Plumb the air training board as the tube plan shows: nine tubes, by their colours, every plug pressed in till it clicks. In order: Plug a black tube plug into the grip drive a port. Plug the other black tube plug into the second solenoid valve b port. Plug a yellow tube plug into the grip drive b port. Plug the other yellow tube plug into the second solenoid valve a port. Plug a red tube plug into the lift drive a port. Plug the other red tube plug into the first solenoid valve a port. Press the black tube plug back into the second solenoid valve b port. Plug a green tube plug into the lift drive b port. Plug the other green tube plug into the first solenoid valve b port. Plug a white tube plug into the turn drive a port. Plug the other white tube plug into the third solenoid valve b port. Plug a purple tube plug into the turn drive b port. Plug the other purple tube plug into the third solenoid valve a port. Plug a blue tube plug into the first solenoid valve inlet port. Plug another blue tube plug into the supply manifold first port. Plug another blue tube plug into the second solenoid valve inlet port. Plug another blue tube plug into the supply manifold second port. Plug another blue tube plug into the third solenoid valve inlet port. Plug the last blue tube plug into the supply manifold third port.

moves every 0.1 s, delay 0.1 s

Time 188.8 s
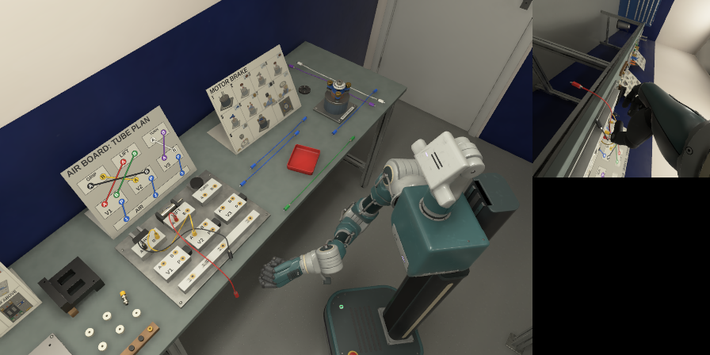C552 R501804393425541552443499418016t517525606i517569607m506543575r490540566l478539560e587818452

R514564490e524502506
R509556493e516501504
R506543495
R504526497
R502511499
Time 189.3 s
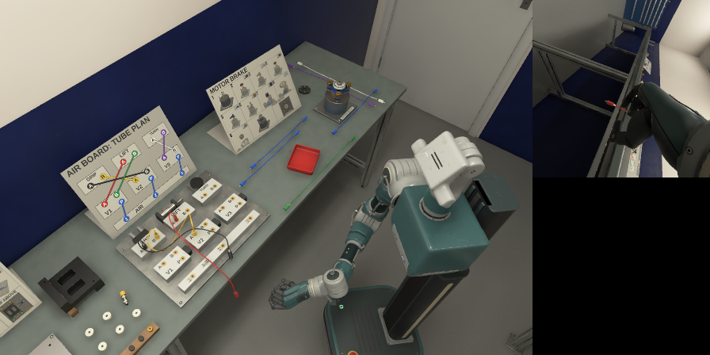C552 R508833388425540553442500418017t517525606i517569607m506543575r490540566l478539560e598819454

hold
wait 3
R501500499
R500500499
R500500500
R500500500
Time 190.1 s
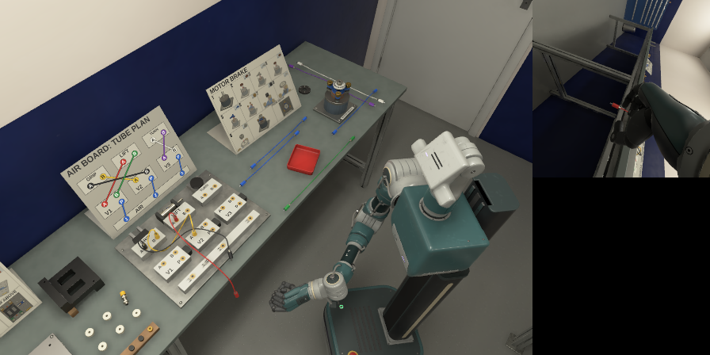C552 R508836388425541553442500418017t517525606i517569607m506543575r490540566l478539560e599819454

hold
hold
R499500499
R489501499499498498500
R477502499498495496500
R466504499496493495500
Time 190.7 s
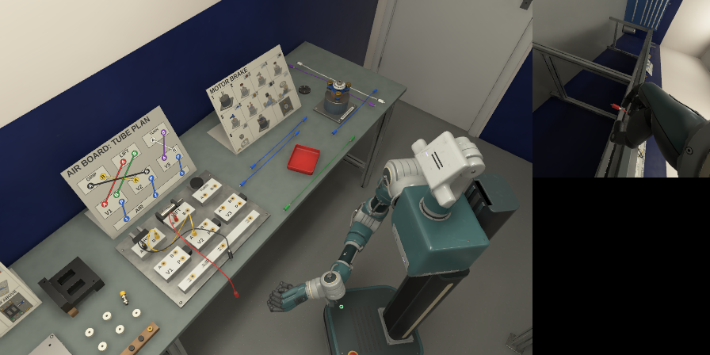C552 R505837388425542551444500417017t517525606i517569607m506543575r490540566l478539560e597819454

R459506498495491494500
R455505498495490493500
R455504499495490493500
R460504501496492494500
R467505503497495496500
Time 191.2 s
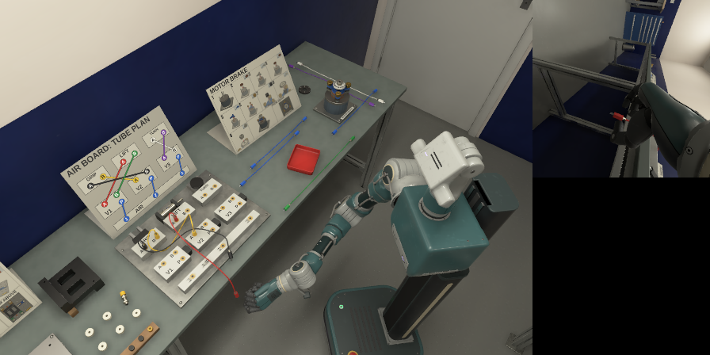C552 R483840387424554535458499409017t517525606i517569607m506543575r490540566l478539560e580815458

R476504504
R483503505499499499500
R488502505
R491501504
R495501502
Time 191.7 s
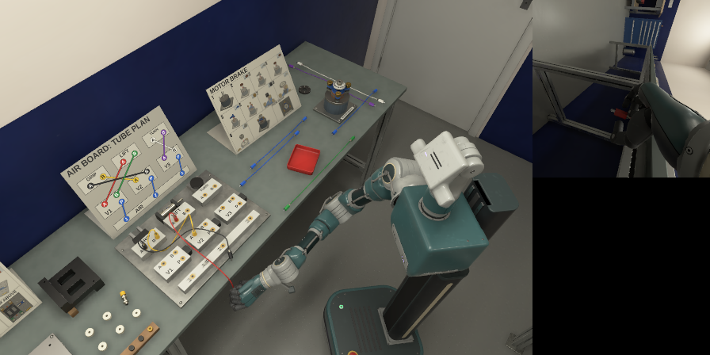C552 R472842389424557532460498408017t517525606i517569607m506543575r490540566l478539560e570811459

hold
hold
hold
hold
hold
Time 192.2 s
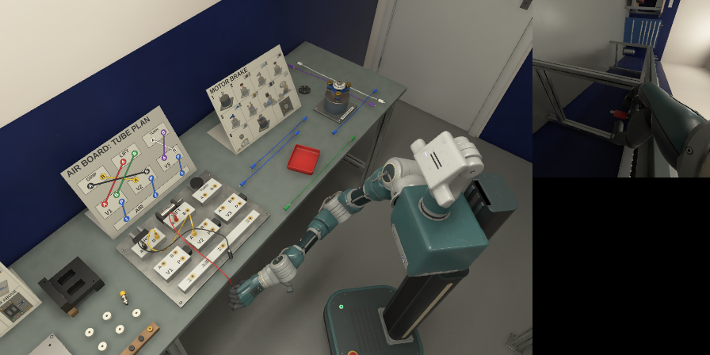C552 R471842390424557531461498408017t517525606i517569607m506543575r490540566l478539560e569810459

Rt500504501i500496501
hold
Rt500504500i501495500
Rt500503500i501494500
hold
Rt500502500i500495500
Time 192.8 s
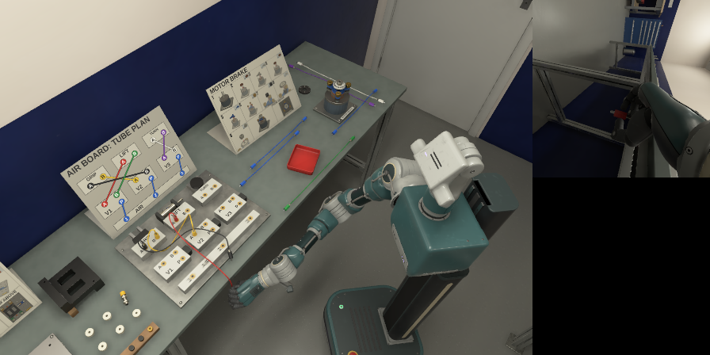C552 R471842390424557531461498408008t517530607i518562608m506543574r490540566l478539560e569810459

Rt500502500i500494500
Rt500503500
Rt500503500i501494500
Rt501502499i501496498
Rt501509495i502490494m500500497r500500498l501501498
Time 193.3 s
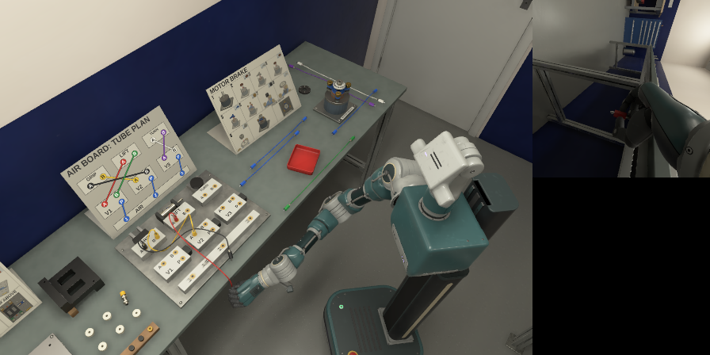C552 R471842390424557531461498408002t517532607i518557609m506543574r490540566l478539560e569810459

Rt502515492i503485490r500500497
Rt501516491i503484489m500500497r500500497l501500497
Rm500500497r500500497l501500497
R506497495t501511495i502487492m500500497r500500497
R516492488t500507497i501491495m500500497r500500497l500500498
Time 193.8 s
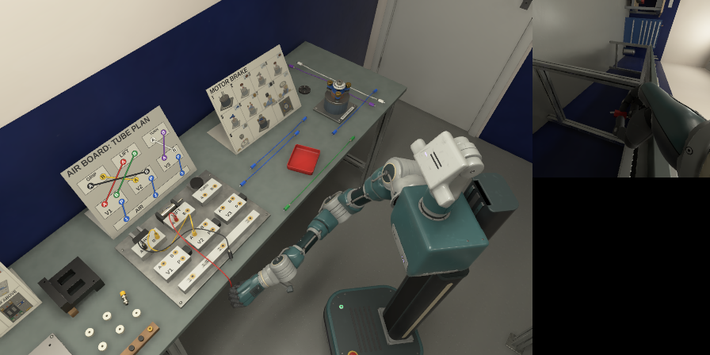C552 R471842389424557531460498408001t518534606i519556609m506543570r490540562l479539556e569810459

R524483480m500500497r500500497l500500498e505504495
R526472477m500500497l500500498
R518460479m500500497r500501497l500501498
R507451485i502490494m500500497l500501498
R498446491501501500500t501509496i502489493m500501498
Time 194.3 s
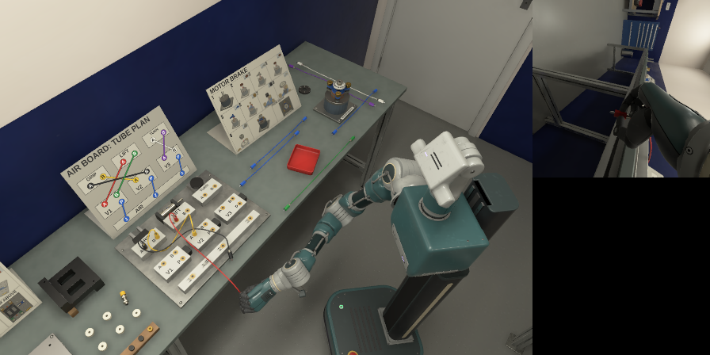C552 R481829380424557531461498408001t517534606i518556609m506543565r490541557l479540553e571812456

R495444493r500501499l500501499
R494444494500501500500m500501499
R490445495500501500500r499502499l500501499
R483448499500502500500
R475452503
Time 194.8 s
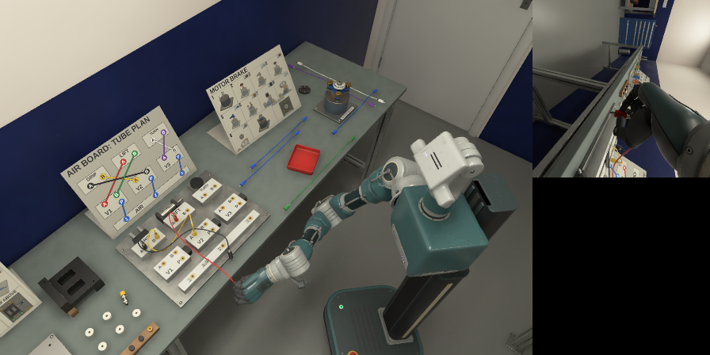C552 R477800378425557533459499409001t517534606i518556609m506545563r490543556l478542551e558806450

R467459508
R460468513501501500500
R455477517t501510495i503488492
R452486519500501500500i503487492
R451492521t501512494i503486491
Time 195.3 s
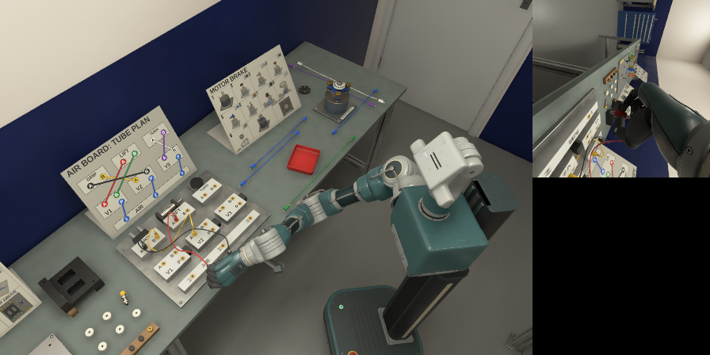C552 R457784384426557535458500409001t517534606i518556609m506545563r490543556l478542551e543794447

R450494522t501514493i503484490
R450495522t502515492i504483489
R450495521
R451497521500501500500
R452499520
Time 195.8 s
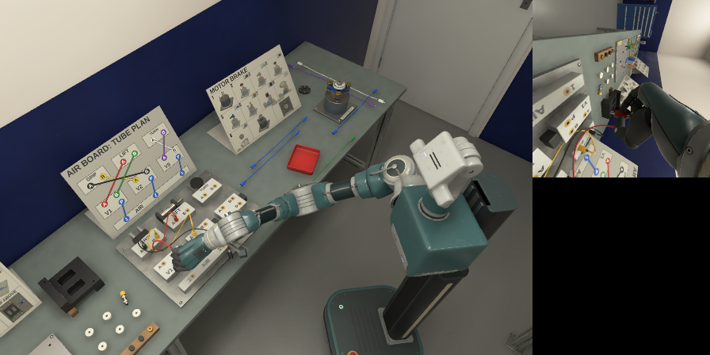C552 R430781395426558535457500410001t517534606i518556609m506545563r490543556l478542551e534783449

R459510517
R472528512
R487539506501500501500
R497538501
R501526499
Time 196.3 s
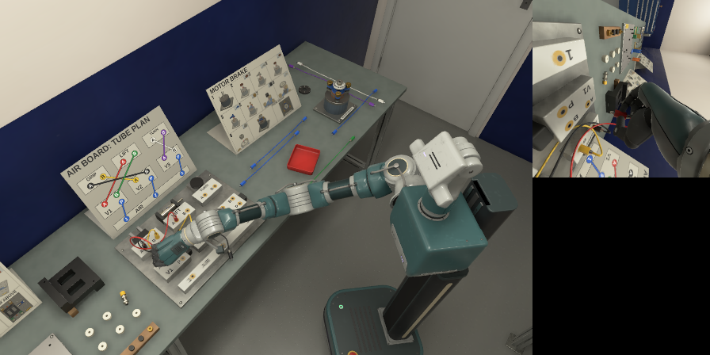C552 R414792402427558536456500410001t517534606i518556609m506545563r490543556l478542551e530776445

R502513499t501511494i503487491
Rt500506497i502491494
hold
hold
hold
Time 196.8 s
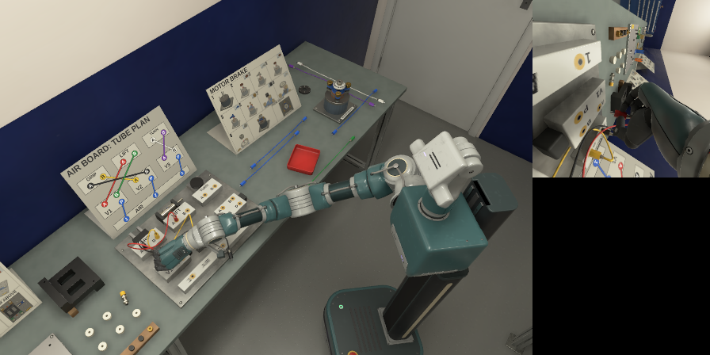C552 R414797402426557536456500410001t517534606i518556609m506545563r490543556l478542551e531778444

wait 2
R500502500497500500500
R499505500494500500500
R499507500493500500500
R499507500494500501500
R499508500494500501500
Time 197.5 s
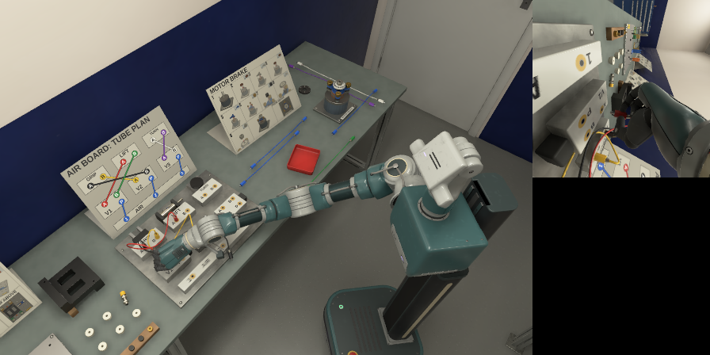C552 R413799402426560532456493411001t517534606i518556609m506545563r490543556l478542551e531779444

R499508500495500501500
R500507499
R501507499499500500500
R502505499
R502504499
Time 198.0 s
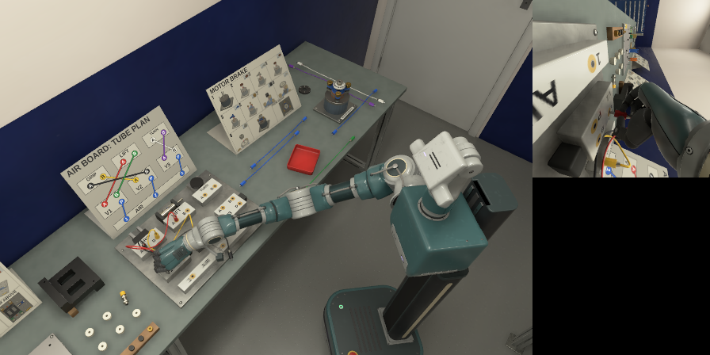C552 R412804402426561528456488411001t517534606i518556609m506545563r490543556l478542551e532780444

R503502499
R504502498
R505502498t500508496i502489493
R505502498t501510495i503487492
R504502498t502511494i503486491
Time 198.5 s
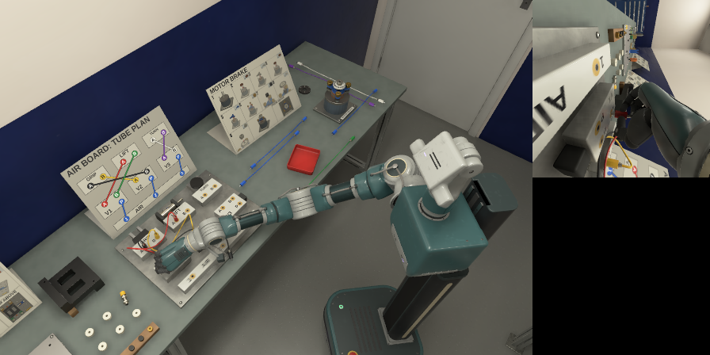C552 R413804402426561528456487411001t515534606i518557609m506545563r490543556l478542551e533781444

R503503499t504513493i504484490
Rt504515492i504483489
hold
hold
Ri504483488
hold
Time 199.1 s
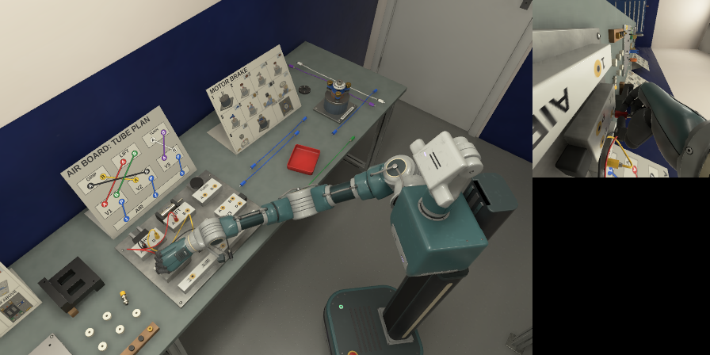C552 R414805402426561528456487411001t516535606i518556609m506545563r490543556l478542551e533782444

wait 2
R503502499499500500500t504518490i504481487
R503502500498500501500t504519489i504480486
R504504500498500501500
R504506499498500500500i504479485
R503508499498500500500
